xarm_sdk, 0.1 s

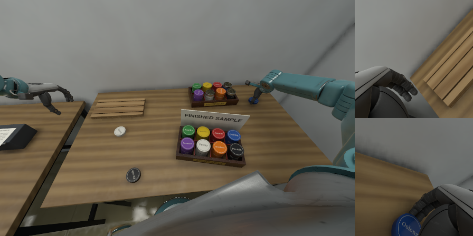R 489 -659 16, 0 0 -100, 50 -87 0, 51, tips 15 13 125, 21 78 125, 4 79 125. L 657 316 143, 0 0 -100, -92 38 0, 65, tips 15 -7 125, 22 -87 125, 4 -86 125. Base. Head -20 51. Camera 140 -26 515, 58 -22 -78, -35 -94 0
right.set_servo_cartesian([488.8, -659.0, 15.9, -180.0, -0.2, 29.7])
right.set_gripper_position(450)
right.move_thumb(15.4, 12.7, 124.7)
right.move_index(21.2, 78.3, 125.4)
right.move_middle(4.2, 78.7, 125.4)
left.set_servo_cartesian([657.4, 315.9, 143.4, 180.0, -0.2, -112.4])
left.set_gripper_position(571)
left.move_thumb(15.3, -6.8, 124.6)
left.move_index(21.6, -86.7, 125.5)
left.move_middle(4.2, -86.0, 125.3)
base.move(0.0, 0.0, 0.0)
head.move(-20.2, 51.5)

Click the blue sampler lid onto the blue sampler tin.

right.set_servo_cartesian([488.7, -659.1, 16.2, -180.0, -0.2, 29.7])
right.set_gripper_position(293)
right.move_thumb(16.4, 28.4, 122.6)
right.move_index(21.2, 68.2, 124.4)
right.move_middle(4.2, 74.7, 124.4)
left.set_servo_cartesian([657.3, 315.5, 143.4, 180.0, -0.2, -112.4])
left.set_gripper_position(573)
left.move_thumb(15.3, -6.9, 124.6)
left.move_middle(4.3, -86.1, 125.3)
base.move(0.0, -0.1, 0.0)
